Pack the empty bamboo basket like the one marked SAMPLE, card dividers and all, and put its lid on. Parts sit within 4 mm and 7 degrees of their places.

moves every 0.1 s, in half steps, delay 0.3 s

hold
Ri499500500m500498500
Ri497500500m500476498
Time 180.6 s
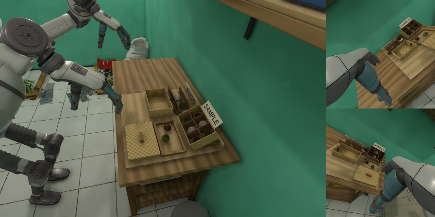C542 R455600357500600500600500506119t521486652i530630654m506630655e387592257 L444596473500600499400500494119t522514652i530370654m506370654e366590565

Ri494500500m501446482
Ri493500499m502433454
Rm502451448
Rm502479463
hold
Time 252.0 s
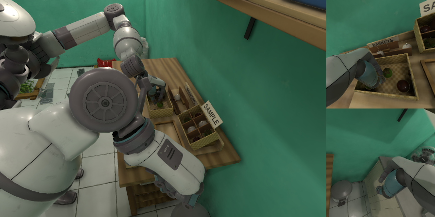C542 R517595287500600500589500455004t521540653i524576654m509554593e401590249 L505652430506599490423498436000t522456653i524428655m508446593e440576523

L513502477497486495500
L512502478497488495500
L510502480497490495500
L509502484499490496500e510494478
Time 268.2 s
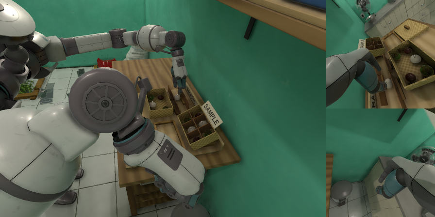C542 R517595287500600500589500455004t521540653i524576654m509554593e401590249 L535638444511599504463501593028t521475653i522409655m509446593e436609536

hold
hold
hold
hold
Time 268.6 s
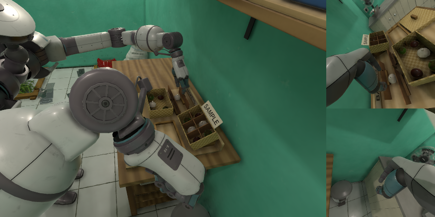C542 R517595287500600500589500455004t521540653i524576654m509554593e401590249 L537639445516598507460500592028t521475653i522409655m509446593e435609537

hold
L496508499t500498500i500502500
L494516498500498500500
L490530497e491506510
L487538496499500502500
L488542499
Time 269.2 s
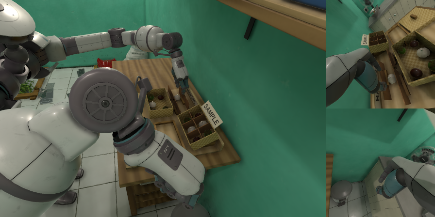C542 R517595287500600500589500455004t521540653i524576654m509554593e401590249 L536641445516598507459500591026t521474653i522410655m509446593e435610537

L492542500
L496536499
L498528499
L500518500
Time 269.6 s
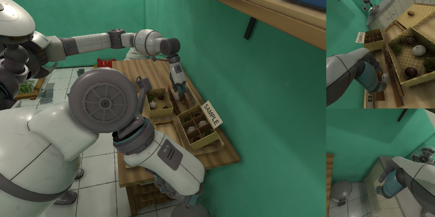C542 R517595287500600500589500455004t521540653i524576654m509554593e401590249 L534649445516599507459500591025t521473653i522410655m509446593e433613539

L500508500
hold
hold
Lt500499500i500503500
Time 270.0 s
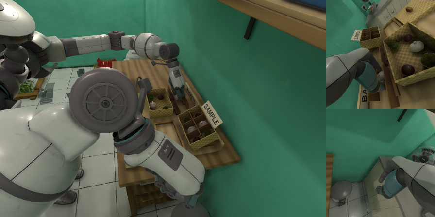C542 R517595287500600500589500455004t521540653i524576654m509554593e401590249 L534654444516599507459500591025t521473653i522410655m509446593e433615539

Lt500495500i501506500
Lt500492500i501509500
Lt500490500i501511500
Lt500501500i500502500
Lt500497499i500505498m500500498
Lm500501496
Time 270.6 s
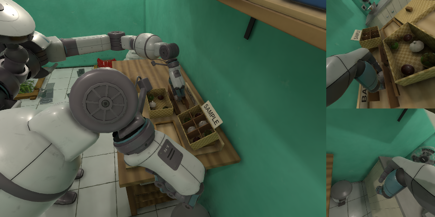C542 R517595287500600500589500455004t521540653i524576654m509554593e401590249 L534654445516599507459500591018t521469653i523416655m509446593e433615539

L502494501t501492499i501507499
L502484501i501506499m500500496
L500468500m500500496e505480497
L498456499m500500496e505474497
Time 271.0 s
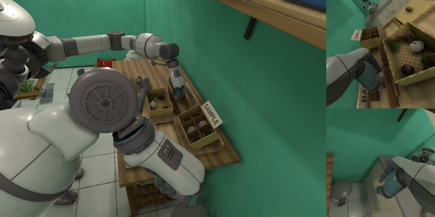C542 R517595287500600500589500455004t521540653i524576654m509554593e401590249 L534654445516599507459500591018t521470653i523417655m509446590e433615539

L495446496500504500500e502472499
L486446490500510500500m500499497
L469450477500522500500
L450460463500538500500
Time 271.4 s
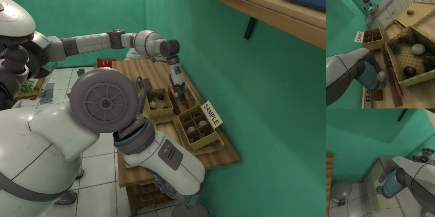C542 R517595287500600500589500455004t521540653i524576654m509554593e401590249 L534646444516599507460500591017t521469654i523417655m509447586e433611539

L434468453502550501500
L429474449501556502500
L438486454499548502500e513504483
L456498465499536502500e510502486
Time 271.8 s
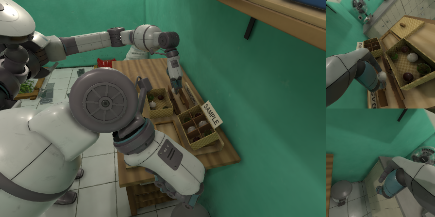C542 R517595287500600500589500455004t521540653i524576654m509554593e401590249 L525636439518598503480500598018t521469654i523417655m509446583e435609537

L476508483499520502500
L490514493499508502500
L496512499
L500506500
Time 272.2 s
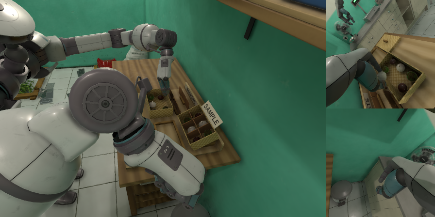C542 R517595287500600500589500455004t521540653i524576654m509554593e401590249 L514633430518598498511500599018t521469654i523417655m509446583e437610534

L500502500
hold
hold
hold
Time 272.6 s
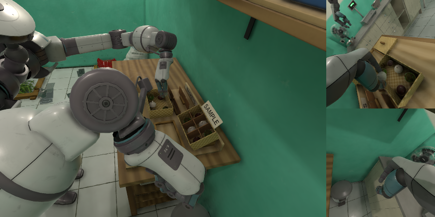C542 R517595287500600500589500455004t521540653i524576654m509554593e401590249 L513636429517598498513500599018t521469654i523417655m509446583e437611534

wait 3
L501508498
L501520498
L501534498
L501544498
L500550500
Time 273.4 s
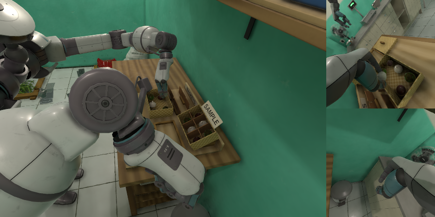C542 R517595287500600500589500455004t521540653i524576654m509554593e401590249 L513638429517598498513500599018t521469654i523417655m509446583e437612534

L500548500e494516507
L500540500
L500528500
L499516502
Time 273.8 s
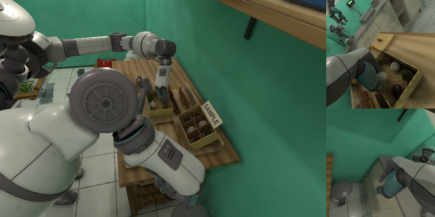C542 R517595287500600500589500455004t521540653i524576654m509554593e401590249 L513648429517598498513500599018t521469654i523417655m509446583e436617535

L499506502
L500502500
hold
hold
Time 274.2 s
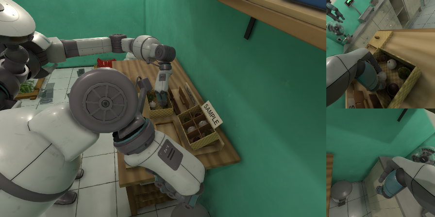C542 R517595287500600500589500455004t521540653i524576654m509554593e401590249 L513652429517598498513500599018t521469654i523417655m509446583e435619535

hold
Lt501497499i500503499
Lt501500500i500501500
Lt500501500i500499500
hold
Lt500501500i500499500
Lt500501500i500499500
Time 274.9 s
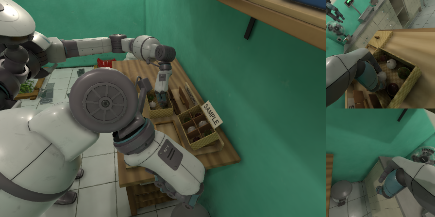C542 R517595287500600500589500455004t521540653i524576654m509554593e401590249 L513652429517598498513500599019t522470654i523416655m509446583e435619535

Lt500505500i500495500m500500501
Lt500503500i499495500m500500505
Lm500500507
Lt500499500m500500507
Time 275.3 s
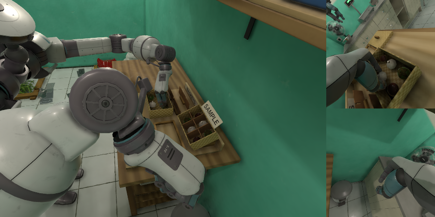C542 R517595287500600500589500455004t521540653i524576654m509554593e401590249 L513652429517598498513500599021t521471654i523415655m509446583e435619535

Lm500500503
Li500501500m500500503
L500498500
L500494500
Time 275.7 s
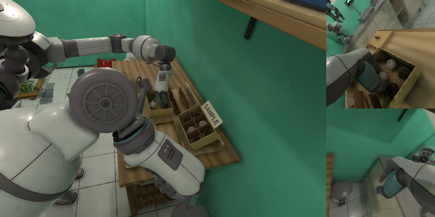C542 R517595287500600500589500455004t521540653i524576654m509554593e401590249 L513652429517598498513500599025t521474654i522410655m509446591e435619535

L500484500
L500474500
L500464500
L500458500
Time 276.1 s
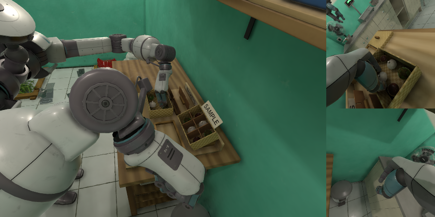C542 R517595287500600500589500455004t521540653i524576654m509554593e401590249 L513650429517598498513500599024t521473654i522411655m509446593e436618535

L500460500
L500470500
L500482500
hold
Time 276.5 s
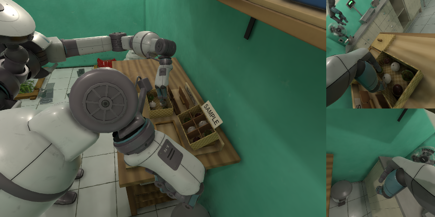C542 R517595287500600500589500455004t521540653i524576654m509554593e401590249 L513642429517598498513500599024t521473654i522411655m509446593e436615535

hold
hold
hold
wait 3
L504498501500494500500t500495500i501505500e496488505
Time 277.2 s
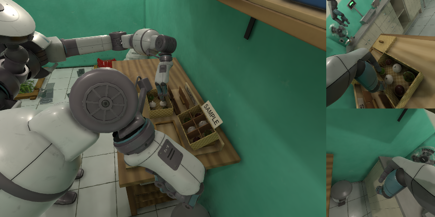C542 R517595287500600500589500455004t521540653i524576654m509554593e401590249 L513640429517598498513500599024t521473654i522411655m509446593e437614534

L507494504499484502500t500492500i501509500
L514488508499470502500t500489500i501511500
L520488512497458503500t500494500i501507500
L525484513497448503500t500495500i501505500
L529482514497440503500t500498499i501503499e487474517
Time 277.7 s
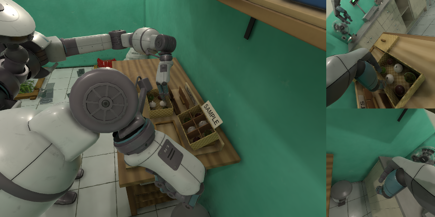C542 R517595287500600500589500455004t521540653i524576654m509554593e401590249 L515639430516599500501500600013t522466654i523419655m509446593e436612536

L531484517495438503500t500495498i501506498m500500497e487470515
L531488517495436503500t500499500i500501500m499500500e488474513
L529492516494436500500t500497500i500503500m500500499e491478510
L529494516494438498500t500497500i500502500m500500497e494480507
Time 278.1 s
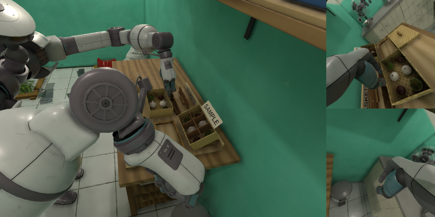C542 R517595287500600500589500455004t521540653i524576654m509554593e401590249 L521635433512599503459502591005t522461653i524425654m509446592e433607539

L530496519496438499500t500499500i500499500m500500501e500484500
L531494517494436500500e504480495
L531494517494436498500i499497501e510486488
L531494517497436497500e513486483
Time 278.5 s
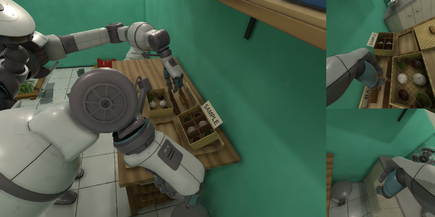C542 R517595287500600500589500455004t521540653i524576654m509554593e401590249 L527634437508600504422504563001t522458653i524428654m509446590e432602540

L529500516497436497500t500501500e516488480
L529500516495436496500e520488474
L529504516497438497500e523492469
L531506517497438497500e527492462
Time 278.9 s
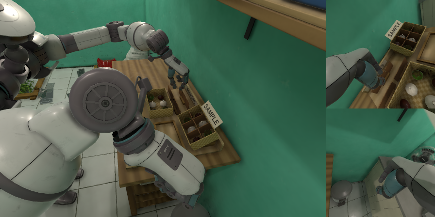C542 R517595287500600500589500455004t521540653i524576654m509554593e401590249 L533633441507600502402506520003t522459653i524425655m508446593e435599537

L527510516499442496500e528492460
L522510512499452496500
L514506508501466496500
L509504507501478498500
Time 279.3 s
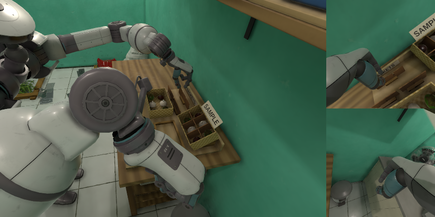C542 R517595287500600500589500455004t521540653i524576654m509554593e401590249 L540634444508600502403508475004t522459653i524425655m508446593e440598530

hold
L502500501
L500500500502500501500
hold
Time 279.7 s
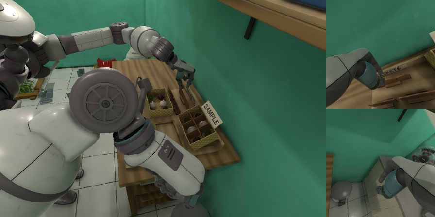C542 R517595287500600500589500455004t521540653i524576654m509554593e401590249 L542635446509600502410509458004t522459653i524425655m508446593e443598526

hold
hold
hold
L500510500
L500520500
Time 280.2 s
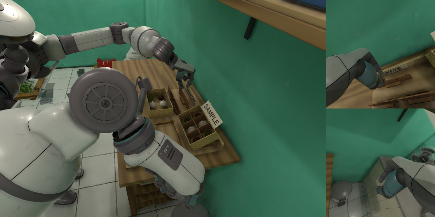C542 R517595287500600500589500455004t521540653i524576654m509554593e401590249 L542635446509600503410509458004t522459653i524425655m508446593e443598525

L499536502
L499546502e499518504
L499546502e499518504
L499536502e499516502
L500524500e499512502
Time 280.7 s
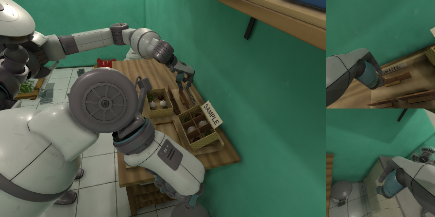C542 R517595287500600500589500455004t521540653i524576654m509554593e401590249 L542641446509600503410509458004t522459653i524425655m508446593e443601526

L500512500e500506500
L500506500e500502500
hold
hold
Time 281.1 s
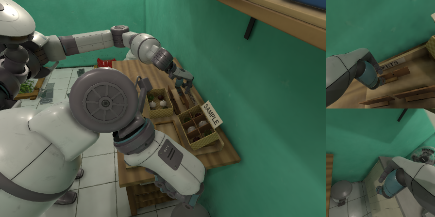C542 R517595287500600500589500455004t521540653i524576654m509554593e401590249 L542647446509600503410509458004t522459653i524425655m508446593e443604526

hold
Lt500499500i501503500
Lt500496500i501506500
Li501506500
Lt500496500i501507500
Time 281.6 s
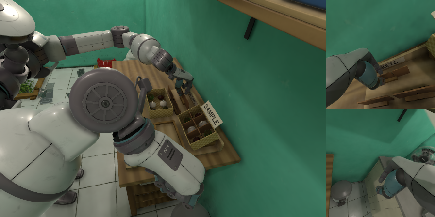C542 R517595287500600500589500455004t521540653i524576654m509554593e401590249 L542648446509600503410509458004t522459653i524425655m508446593e442604526

Lt500496500i501506499
Li500505499
L500498500i500502499
L500492500i500503499m500500499
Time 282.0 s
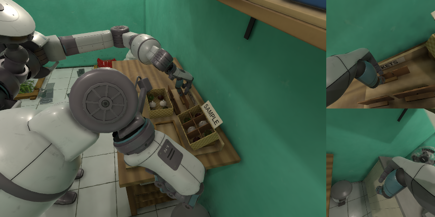C542 R517595287500600500589500455004t521540653i524576654m509554593e401590249 L542648446509600503410509458000t522455653i525432656m508446593e442604526

L500484500t500499499m500500497
L498472499t500498499
L494462498m500500497
L479456492
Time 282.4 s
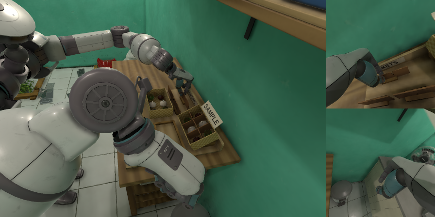C542 R517595287500600500589500455004t521540653i524576654m509554593e401590249 L542647446509600503410509458000t522454653i525434655m508446592e443603526

L463456483e494476507
L440460475e494476507
L424464468e491476510
L413468463e494482507
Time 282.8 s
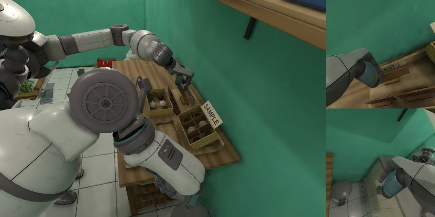C542 R517595287500600500589500455004t521540653i524576654m509554593e401590249 L539639445509600503410509458000t522454653i525434655m508446589e442599527

L411466463e495478505
L414474466e498480499
L422474468
L437486474
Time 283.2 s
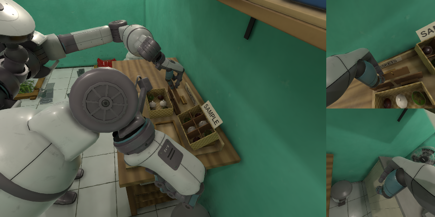C542 R517595287500600500589500455004t521540653i524576654m509554593e401590249 L522631438510599503410510458000t522454653i525434655m508446589e440595528

L457492482e498478499
L478504490e496470499
L493508496e496476501
L501510498e498488501
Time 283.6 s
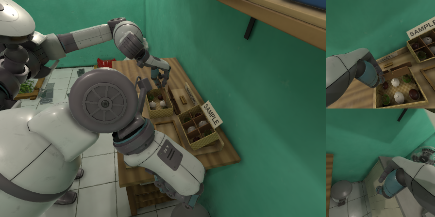C542 R517595287500600500589500455004t521540653i524576654m509554593e401590249 L507626432510599503410510458000t522454653i525434655m508446589e440591528

L502510501e499502502
L500508500e499504504
L500504500
hold
